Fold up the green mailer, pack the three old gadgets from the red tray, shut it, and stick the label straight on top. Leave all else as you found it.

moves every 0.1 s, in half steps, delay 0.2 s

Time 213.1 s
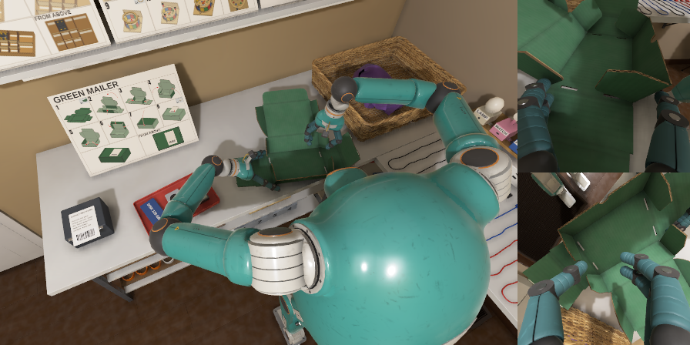C556 R557699411489599500406490531047t500468645i512531647m488532647e638649412 L513727404582550528532500405126t500583642i512419642m488419643e447677319

R489516492507478496500 L477492494t500515488i500484489m500484489
R485522488511468494500 L468488490t500519484i500480486m500479486
R485524488513466495500 L466488491
R487524489513466495500 L471492504499508503500
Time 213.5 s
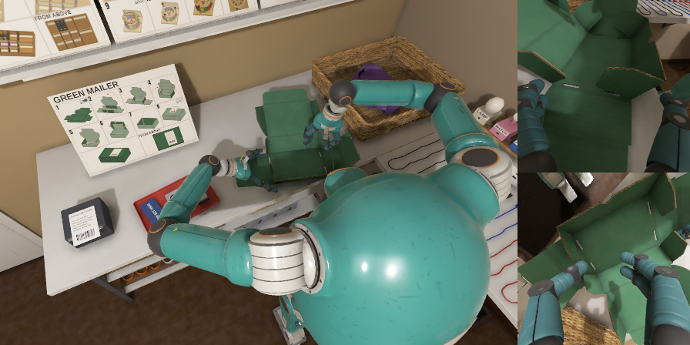C556 R556701410491600503403490521047t500468645i512531647m488532647e636650412 L510726403582550528532500405126t500591635i512410636m488410637e446676318

R488524490512466496500 L477496525498522510500i500496497
R489532492511470494500 L484498540497530513500
R489546492509476495500 L485500541498532514500
R492568493505486497500 L492502540498532517500
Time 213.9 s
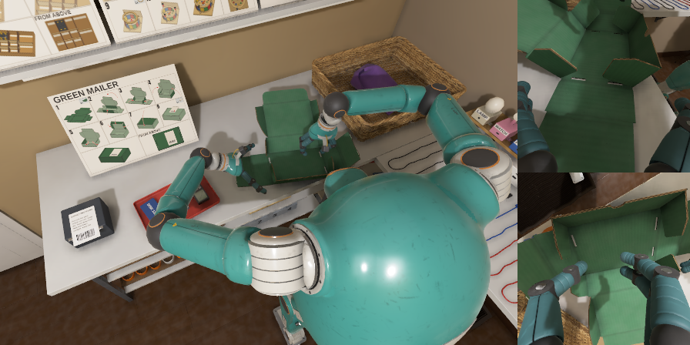C556 R553706408493599510400493494047t500468645i512531647m488532647e632651412 L504724406582554519522501402126t500601626i512400630m488398629e446674321

R498588496 L500504543498530517500
R500580500 L504504534497520513500
R502552499 L504502516499508507500
R500530500
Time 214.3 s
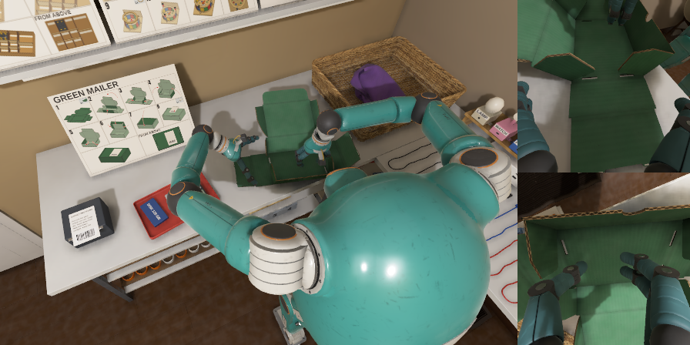C556 R552722407494599513401496485047t500468645i512531647m488532647e629658411 L503725414578563499499500400126t500601626i512399630m488398629e456669341

R499526498 L497502499501500502500
R502528499
R502528499
R500530500
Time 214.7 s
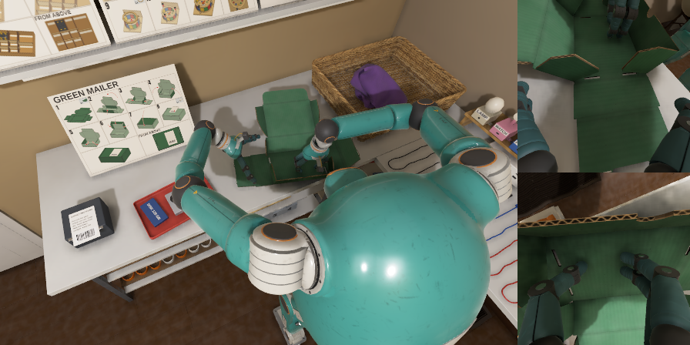C556 R551729407493599513401495485047t500468645i512531647m488532647e629663409 L503725415577564498497500400126t500601626i512399630m488398629e459668344

hold
Rt500500502
hold
Ri500501501
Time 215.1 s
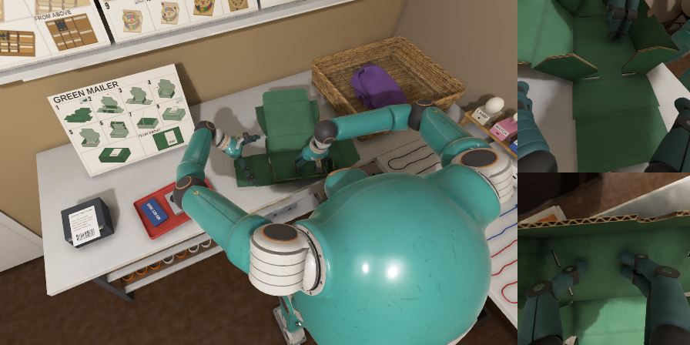C556 R551729407495599514401497485047t500467644i512530646m488532647e628663409 L503725415576564498497500400126t500601626i512399630m488398629e459668345

Rt500501503
L500496504
L498494505
R503528501498498505500i500501501 L499492507
hold
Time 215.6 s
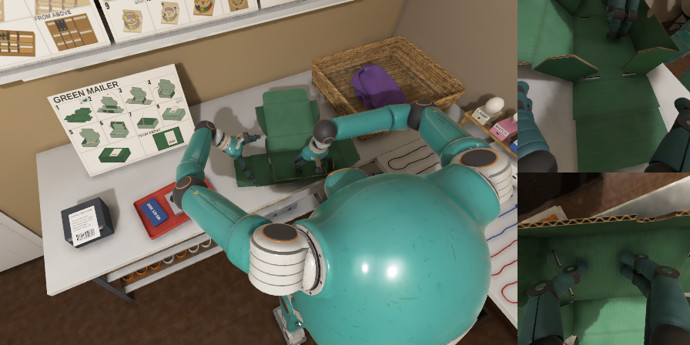C556 R551729407495599514401497485046t500468645i512531646m488532647e628663409 L503725415576564498497500400126t500601626i512399630m488398629e459668345

Ri500501501
Rt500500502
hold
L503502505499500498500
L514508506500500491500
L529514508499500485500
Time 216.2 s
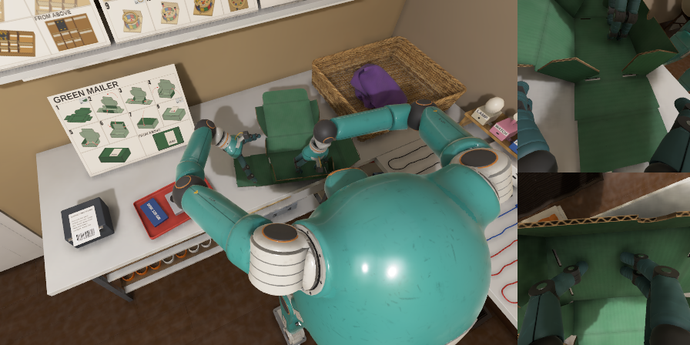C556 R551729407495599514401497485046t500468645i512531647m488532647e628663409 L503724415576564498497500400126t500601626i512399630m488398629e459668345

L531516508499500485500
L532514510499500485500
Rt500499502 L532516510499500485500
L527514504500500487500
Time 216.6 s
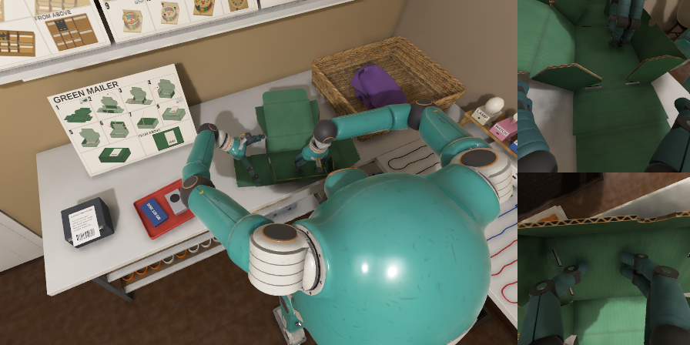C556 R551729407495599514401497485046t500468646i512531647m488532647e628663409 L509727416582557498497500400126t500601626i512399630m488398629e464671347

L514508493
L506502481
L503500476i500498499e467504472
L507502478500496500500e467504472
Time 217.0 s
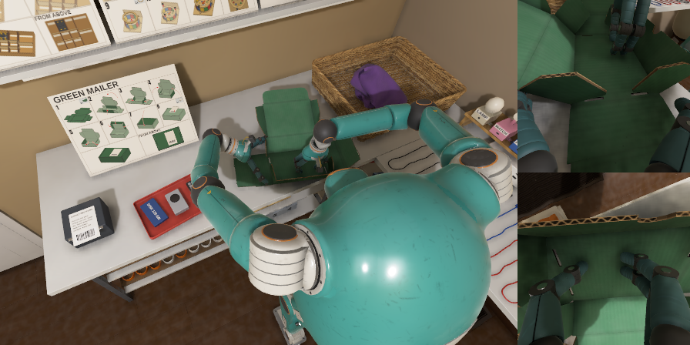C556 R551729407495599513401497485046t500468646i512531647m488532647e628663409 L514729416587550498497500400126t500601626i512399629m488398629e468675348

L514502493500488500500i500499499
L521502501500480500500
L522502504500478500500i500502502
L522502504499482498500i500501501
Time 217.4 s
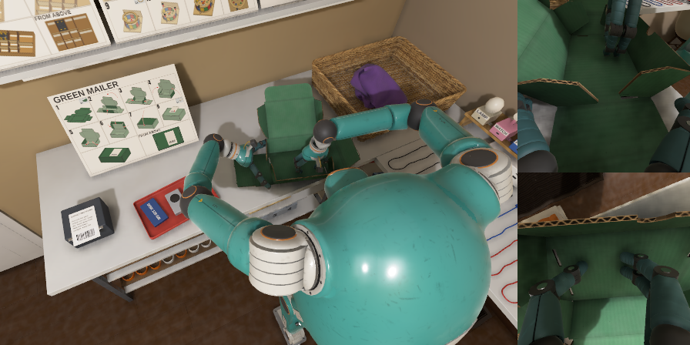C556 R551729407495599514401498485046t500468646i512531647m488532647e628663409 L516729412587550502502500400126t500601626i512395626m488398629e462676341

hold
Rt500499501 L506500503i500503503
hold
Ri500502500 Lt500501500i500504503
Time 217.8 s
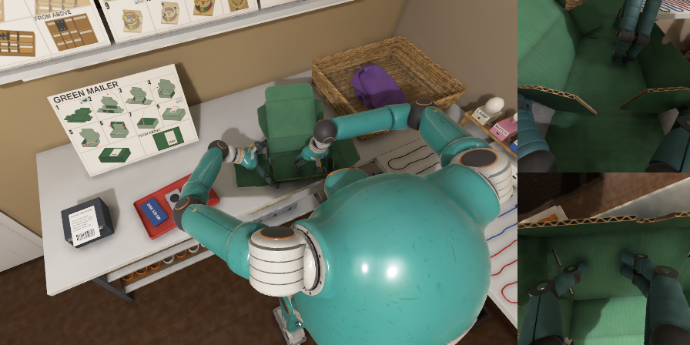C556 R551729407495599514401498485046t500468646i512531647m488532647e628663409 L519729413586549513515500401126t500601626i512395626m488398629e458679335

R503530501 L505500502i500503503m500508505
Li500503502m500514508
L504498500m500512507
L505496502m500511507
L506496503499502503500t500498502i500501501m500501501
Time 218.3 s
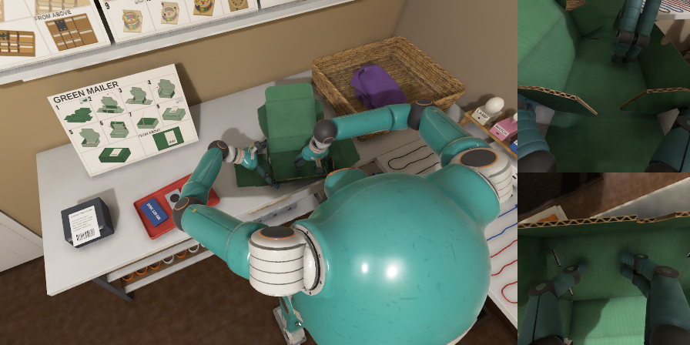C556 R551729407495599514401497485046t500468645i512531646m488532647e628663409 L519729413586549513515500401126t500603625i512396627m488405633e458679335

L505496506t500494504i500502502m500501500
Rt500499502 L505496506500502500500
L505496506i500505504m500501500
L505496506i500506504
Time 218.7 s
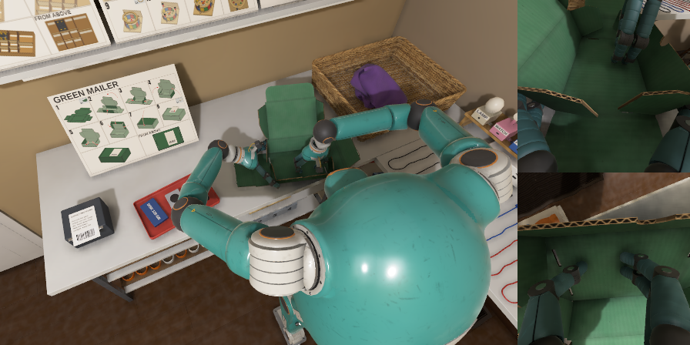C556 R551729407495599514401498485046t500468645i512531646m488532647e628663409 L519728413586550513516499401126t500600627i512398628m488412637e457678335

hold
Li500503502
Ri500502501
hold
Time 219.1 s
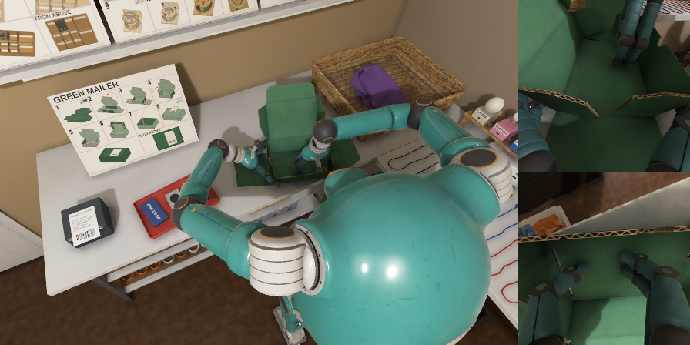C556 R551729407495599514401498485046t500468645i512531646m488532647e628663409 L519728413586550513516499401126t500598628i512401631m488413637e458678335

R503522501
R503502501
R501474502 L505498504
R500432500i500500499 Lt500497503i500502502m500502502
R502404499500500504500t500501499i500499499 Lm500502501
